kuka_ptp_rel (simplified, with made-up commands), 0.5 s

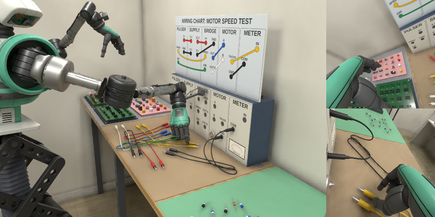R joints 69 48 -69 62 49 -110 155, 511 -489 35, 12 -15 -98, -79 -61 0, 8, tips 15 31 124, 15 63 125, 6 43 74, -10 40 66, -21 39 60. L joints 91 9 -55 97 47 -115 65, 489 -39 353, 0 0 -100, -100 0 0, 96, tips 15 12 123, 21 -106 124, 4 -106 125, -13 -107 122, -28 -104 102. Torso joints 253. Base. Camera -292 -1152 510, 67 67 -31, 70 -71 -1

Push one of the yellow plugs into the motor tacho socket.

R: PTP_REL {A1 -0.92, A2 -2.26, A3 -0.12, A4 -4.51, A5 -0.73, A6 2.40, A7 -0.62}
R: GRIP(8.0)
L: PTP_REL {A1 0.02, A2 -0.06, A3 -0.05, A4 -0.16, A5 -0.03, A6 0.08, A7 -0.05}
